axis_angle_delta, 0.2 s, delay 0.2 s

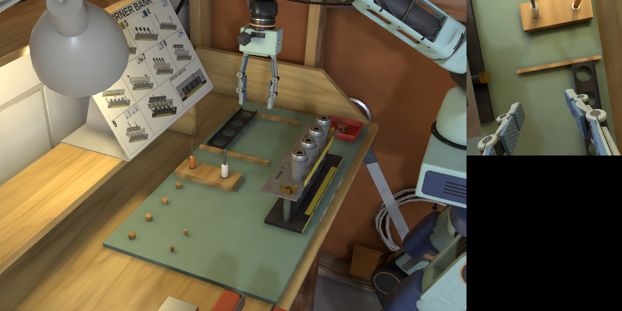R 543 -65 167, -3 16 -99, 100 8 -1, 63. Base. Camera 55 1199 835, 34 -78 -53, -91 -41 2

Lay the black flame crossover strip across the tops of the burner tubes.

position: 6.7 -7.3 -2.7; rotation: -0.87 -0.14 -0.47 7.7
base: 0.0 0.0 0.0
